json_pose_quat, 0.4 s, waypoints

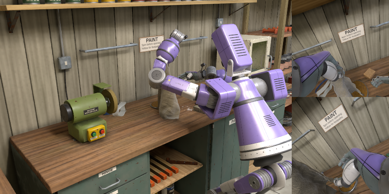R 561 100 1081, 10 92 -39, 99 -10 3, 40, tips 15 19 124, 21 74 125, 4 74 125, -12 75 122. L 531 215 1248, 28 -20 -94, -92 -33 -21, 0, tips 13 -46 123, 22 -51 126, 3 -49 126, -13 -48 122. Camera -1011 1090 1582, 86 -40 -31, -43 -90 -3
{"right": {"position": [0.561, 0.100, 1.081], "rotation": [0.360, -0.611, -0.567, -0.418], "gripper": 0.040, "thumb": [0.015, 0.019, 0.124], "index": [0.021, 0.074, 0.125], "middle": [0.004, 0.074, 0.125], "ring": [-0.012, 0.075, 0.122]}, "left": {"position": [0.531, 0.215, 1.248], "rotation": [0.004, -0.796, 0.580, -0.176], "gripper": 0.000, "thumb": [0.013, -0.046, 0.123], "index": [0.022, -0.051, 0.126], "middle": [0.003, -0.049, 0.126], "ring": [-0.013, -0.048, 0.122]}}

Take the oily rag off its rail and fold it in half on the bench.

{"right": {"position": [0.557, 0.113, 1.073], "rotation": [0.339, -0.608, -0.570, -0.437], "gripper": 0.039, "middle": [0.004, 0.073, 0.125]}, "left": {"thumb": [0.021, -0.082, 0.101], "index": [0.018, -0.025, 0.112], "middle": [0.005, -0.036, 0.118]}}
